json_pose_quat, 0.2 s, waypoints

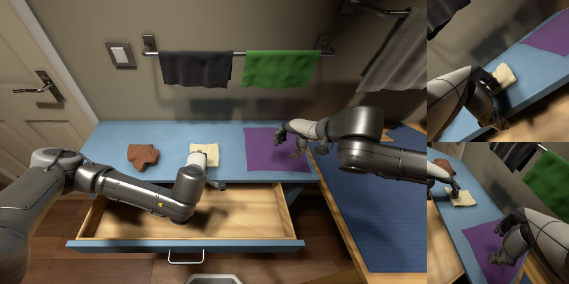R 530 -245 953, 7 4 -100, 86 50 8, 47, tips 13 19 134, 25 82 135, 6 83 135, -11 83 131. L 520 43 827, 22 0 -97, -97 0 -22, 81, tips 11 -2 134, 25 -98 136, 7 -99 135, -11 -98 132. Base. Head 0 47. Camera 134 -1 1412, 68 0 -73, 0 -100 0
{"right": {"position": [0.530, -0.245, 0.953], "rotation": [0.021, 0.500, 0.865, 0.037], "gripper": 0.047, "thumb": [0.013, 0.019, 0.134], "index": [0.025, 0.082, 0.135], "middle": [0.006, 0.083, 0.135], "ring": [-0.011, 0.083, 0.131]}, "left": {"position": [0.520, 0.043, 0.827], "rotation": [0.079, -0.703, 0.702, -0.080], "gripper": 0.081, "thumb": [0.011, -0.002, 0.134], "index": [0.025, -0.098, 0.136], "middle": [0.007, -0.099, 0.135], "ring": [-0.011, -0.098, 0.132]}, "base": [0.000, 0.000, 0.000], "head": [-0.001, 0.820]}

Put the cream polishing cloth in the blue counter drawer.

{"right": {"rotation": [0.020, 0.505, 0.862, 0.040], "thumb": [0.014, 0.019, 0.134], "index": [0.025, 0.081, 0.135], "middle": [0.006, 0.082, 0.135], "ring": [-0.011, 0.082, 0.131]}, "left": {"position": [0.517, 0.043, 0.826], "rotation": [0.082, -0.703, 0.702, -0.082], "gripper": 0.070, "thumb": [0.011, -0.010, 0.134], "index": [0.025, -0.093, 0.135], "middle": [0.007, -0.096, 0.135], "ring": [-0.011, -0.094, 0.132]}, "head": [-0.003, 0.821]}
